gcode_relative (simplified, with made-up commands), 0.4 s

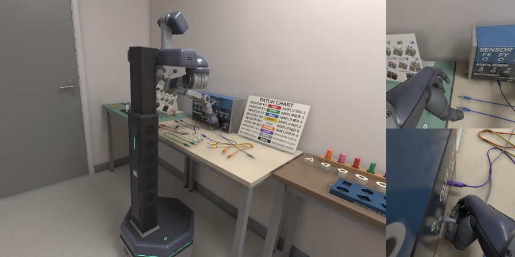R 525 25 38, 54 38 -75, -9 -86 -50, 2, tips 16 35 105, 18 60 108, 7 44 69, -10 41 60, -22 40 55. L 398 371 227, 8 -42 -90, -87 -47 14, 50, tips 15 0 125, 15 -86 121, 6 -44 74, -10 -40 66, -21 -39 60. Base. Camera -670 -1013 496, 65 70 -30, 74 -67 6

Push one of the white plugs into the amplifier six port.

T1 G91 G1 X-42.8 Y-21.8 Z57.2 A-1.1 B0.3 C2.5 S12.4
T1 M100 (thumb) -0.1 -2.2 0.7
T1 M100 (index) -0.8 1.7 0.8
T1 M100 (ring) 0.1 -1.2 3.8
T1 M100 (little) 1.1 -2.0 2.4
T2 G91 G1 X-27.7 Y-96.3 Z-35.3 A1.5 B-2.4 C-10.7 S26.0
T2 M100 (thumb) 0.1 -11.7 -17.1
T2 M100 (index) 2.0 16.1 -8.6
